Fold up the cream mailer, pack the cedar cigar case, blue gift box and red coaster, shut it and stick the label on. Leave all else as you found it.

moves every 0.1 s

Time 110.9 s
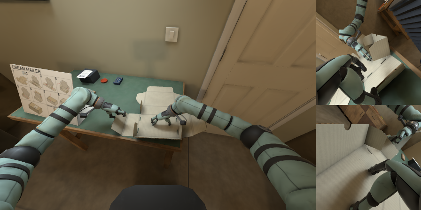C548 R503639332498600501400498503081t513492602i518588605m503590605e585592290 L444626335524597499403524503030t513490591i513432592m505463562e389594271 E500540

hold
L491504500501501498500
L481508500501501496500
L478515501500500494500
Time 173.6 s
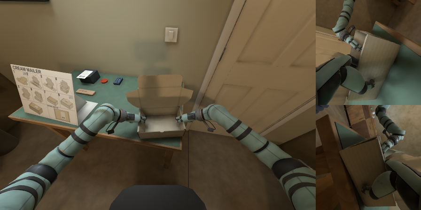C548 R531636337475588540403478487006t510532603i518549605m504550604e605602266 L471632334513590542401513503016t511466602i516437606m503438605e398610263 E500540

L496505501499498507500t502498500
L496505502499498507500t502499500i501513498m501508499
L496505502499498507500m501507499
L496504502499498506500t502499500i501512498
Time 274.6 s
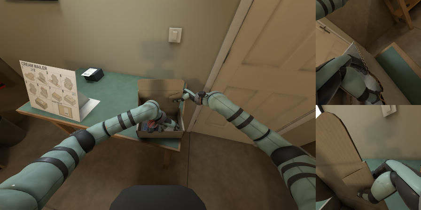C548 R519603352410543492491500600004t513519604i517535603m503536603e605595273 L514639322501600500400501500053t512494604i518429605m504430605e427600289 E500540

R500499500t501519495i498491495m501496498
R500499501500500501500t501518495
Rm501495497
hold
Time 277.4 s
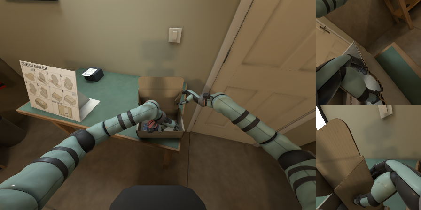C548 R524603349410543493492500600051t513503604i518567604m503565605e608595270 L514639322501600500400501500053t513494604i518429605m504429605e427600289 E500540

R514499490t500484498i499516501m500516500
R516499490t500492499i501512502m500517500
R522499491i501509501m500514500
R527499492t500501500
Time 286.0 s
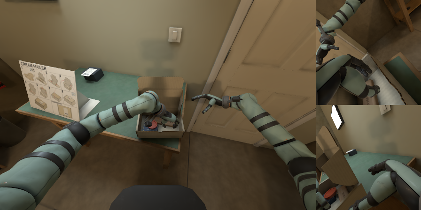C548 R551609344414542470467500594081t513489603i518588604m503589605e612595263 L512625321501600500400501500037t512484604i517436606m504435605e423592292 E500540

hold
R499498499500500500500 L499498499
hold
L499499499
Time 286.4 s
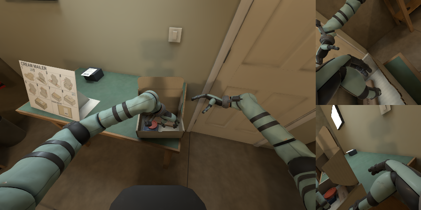C548 R551609344414542470467500594081t513489603i518588604m503589605e612595263 L512625321501600500400501500040t512487605i518434605m504434605e423592292 E500540

hold
hold
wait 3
R508508501500492499500 L498471500500496499500
R514516503500485499500 L496445500501490498500
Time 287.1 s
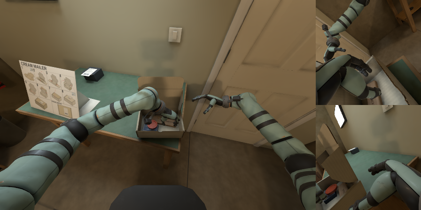C548 R554612344417542463459500591081t513489603i518588604m503589605e611595266 L512616321502600501400502495040t512487605i518434605m504434605e423590294 E500540

R504518502500489500500 L492445502501483497500
R492517501 L489453503501478496500
R487517501 L487456502501475495500e485480504
R486516500 L488456503502473495500e488479504
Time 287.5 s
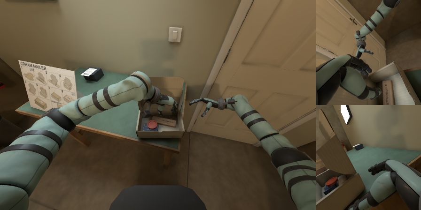C548 R551620345420542457453500588081t513489603i518588604m503589605e605597271 L508595322508600505408509461040t512487605i518434605m504434605e416578297 E500540

R485515500 L490458504502473496500e493474506
R484514501 L493459506501473496500e499470507
R480509500 L501462509501473497500
R477504499 L509465512501473498500
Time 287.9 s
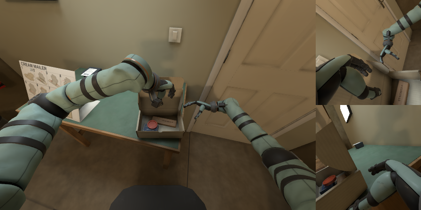C548 R544626346420542457453500588081t513489603i518588604m503589605e600600272 L507578327509599511432514428040t512487605i518434605m504434605e416565300 E500540

R476501499 L513468514501472498500
R475499499 L515468516502472499500
R476498498 L516469516502474499500
R478498497501500500500 L515472514502476499500
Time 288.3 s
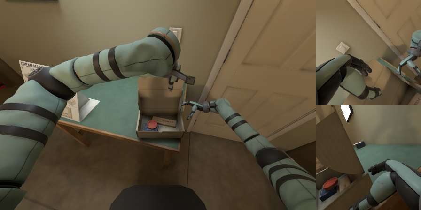C548 R533626345420542458453500588081t513489603i518588604m503589605e597603273 L513565334506599516467517407040t512487605i518434605m504434605e429547305 E500540

R484498497 L511481512501481500500
R491498496 L507489511501486500500
R496499496 L505495510501490500500
R498498496 L504499509500493500500
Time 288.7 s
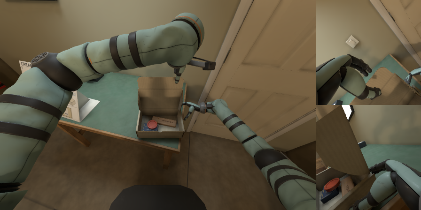C548 R530626344420542458453500588081t513489603i518588604m503589605e596604272 L517561340502599517487517402040t512487605i518434605m504434605e439538304 E500540

R499498495 L503500509500494500500
R499498495 L502500508501494499500
R499498495 L503500508501494499500
R499498495 L503500507500494500500
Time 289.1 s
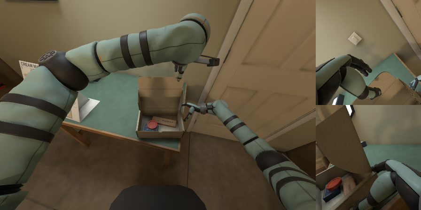C548 R530626342420542458453500589081t513489603i518588604m503589605e597604271 L519562344501599517496517402040t512487605i518434605m504434605e443537304 E500540

L502499505500496500500
R499499497 L501499503501497500500
L499499502
hold
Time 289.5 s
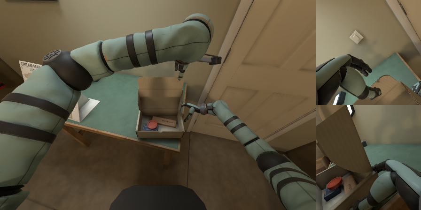C548 R530626342420542458453500589081t513489603i518589604m503589605e597605270 L519562346500598518500518402040t512487605i518434605m504434605e446537304 E500540

R499498499
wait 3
R499498498 L498498498
R499497498 L497497497
hold
R499498498
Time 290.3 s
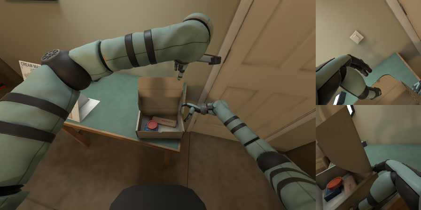C548 R530626342420542458453500588081t513489603i518589604m503589605e597604270 L519562346500598518500518402040t512487605i518434605m504434605e446536304 E500540

L499499498
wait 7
Ri501501500
hold
L499499499t500495500i500503500m500503500
L499504500t500493500i500505500m500505500
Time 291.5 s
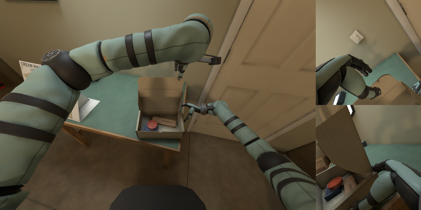C548 R530626341420542458453500588081t513489603i518590604m503589605e598604270 L519562346500598518500518402037t512485605i518436606m504436605e446536304 E500540

Ri499499500 L499510501i500505500m500505500
L499515502t500495500i500506500m500505500
L500518502t500495500i500506500m500505500e500518502
L500519503t500495500i500506500m500505500
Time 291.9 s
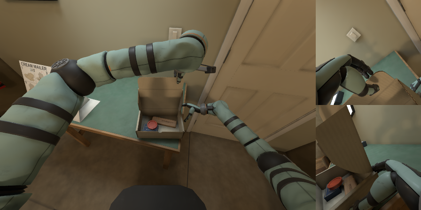C548 R530626342420542458453500588081t513489603i517589604m503589605e597605270 L519570347500598518500518402023t512478605i518443606m504442606e446542305 E500540

L500517502t500495500i500506500m500506500
L499510501t500496500i500506500m500506500
L499504499t500495500i500506500m500506500
Lt500495500i500506500m500506500
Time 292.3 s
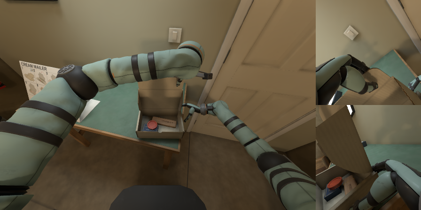C548 R530626342420542458453500588081t513489603i517589604m503589605e597605270 L519575348500598518500518402011t513473605i518450606m504449606e446546305 E500540

L499498499501500499500t500495500i500506500m500506500
Lt500495500i500507500m500506500
L498498498501500500500t500495500m500506500
Lt500494499
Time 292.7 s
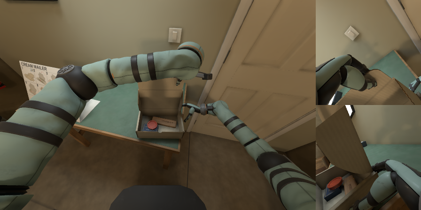C548 R530626342420542458453500588081t513489603i517589604m503589605e597605270 L519575348500598519500519402000t513468605i518456606m504455606e445546305 E500540

L499499498501500500500t501493497i499506497m500502498
L499499499501500500500t502481492i498514494m500506496
L499499499501500500500t504471485i498520490m500510494
Lt504470483i498521489m501510494
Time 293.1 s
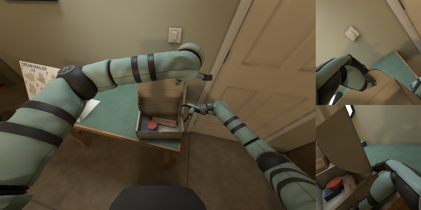C548 R530626342420542458453500588081t513489603i517589604m503589605e597605270 L519575348500598520500520402000t512466604i517457606m502456605e445546305 E500540

Lt504470483i498522488m502511494
hold
Lt504471484
hold
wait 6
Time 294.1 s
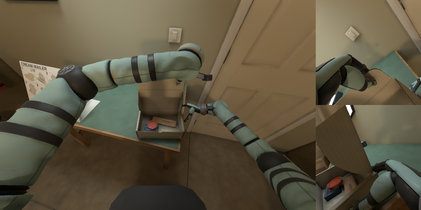C548 R530626342420542458453500588081t513489603i517589604m503589605e597605270 L519575348500598520500520402000t513466604i518457606m507456605e445546305 E500540

L499498498501500500500i497521489m497512494
L499498497505500500500
L499498496510500500500
L498499495514500500500t505470483m500511493
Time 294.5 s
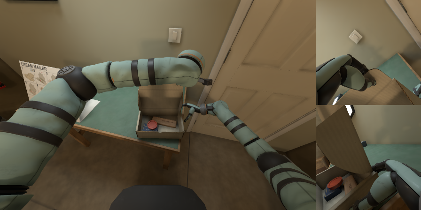C548 R530626342420542458453500588081t513489603i517589604m503589605e597605270 L519575348500596528500528404000t513466604i518457606m503456606e445546305 E500540

L498499494516500500500
L499500493517500500500
L499501492518500500500
Ri501500500 L499501491518500500500
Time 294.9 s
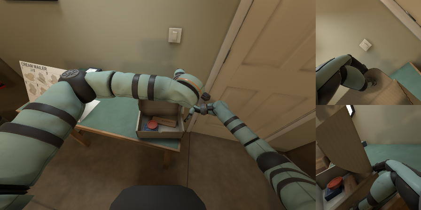C548 R530626342420542458453500588081t513489603i517590604m503589605e597605270 L519575346500584554500554416000t513466604i518457606m505457605e444549305 E500540

L499502491518500500500
L499503490518500500500
Ri500498501 L499505490518500500500e505512500
Ri500497501 L499506489519500500500
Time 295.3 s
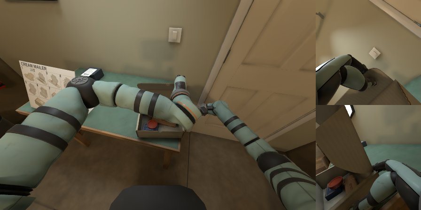C548 R530626342420542458453500589081t513489603i518591603m503590605e598604270 L519576343500569572500572431000t513466604i518457606m505457605e446554305 E500540

L499508489519500500500
Ri501496501 L499512490518500500500e503531496
Ri501496501 L499515490517500500500e503536494
Ri501495501 L499518491516500500500t504471484m499512493e503532493
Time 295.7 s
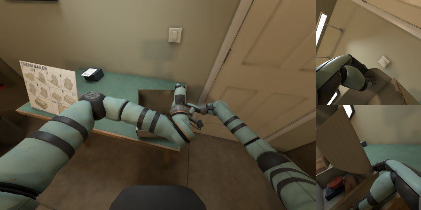C548 R530626342420542458454500589081t513489603i517590603m503590605e598605270 L520580338500545589501589455000t513465604i518456606m505455606e447567304 E500540

Ri501493502 L499520494514500500500e503527493
R499499499500499500500i501491503 L499519498511500501500t504473485i497524487e502521494
Ri501489503 L499515500507500501500e502515496
R499498499i501488503 L499509501
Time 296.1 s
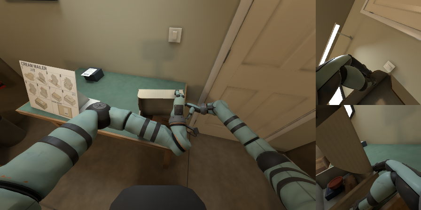C548 R530626342420542458453500588081t513489603i518589604m503590605e597604270 L519585337500530595500595470000t513466604i518456606m505455605e448576301 E500540

Ri500487503 L499505501500500500500
Ri500487503 Lt504471484i497523488
Ri500486503
hold
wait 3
